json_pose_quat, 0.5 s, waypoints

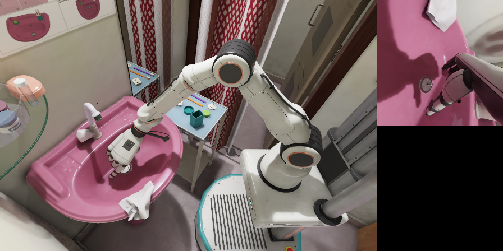R 707 -133 715, 37 -22 -90, 45 89 -3, 97, tips 21 -14 176, 21 147 177, 9 62 106, -14 57 94, -31 55 85. Base. Camera 478 379 1572, -8 -65 -75, -100 4 7
{"arm": {"position": [0.707, -0.133, 0.715], "rotation": [0.213, 0.222, 0.949, -0.068], "gripper": 0.097, "thumb": [0.021, -0.014, 0.176], "index": [0.021, 0.147, 0.177], "middle": [0.009, 0.062, 0.106], "ring": [-0.014, 0.057, 0.094], "little": [-0.031, 0.055, 0.085]}, "base": [0.000, 0.000, 0.000]}

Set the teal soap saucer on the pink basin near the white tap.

{"arm": {"position": [0.699, -0.142, 0.724], "rotation": [0.212, 0.223, 0.949, -0.066], "gripper": 0.081, "thumb": [0.021, -0.002, 0.177], "index": [0.022, 0.134, 0.178], "middle": [0.009, 0.062, 0.104], "little": [-0.030, 0.055, 0.084]}, "base": [0.001, -0.001, 0.000]}
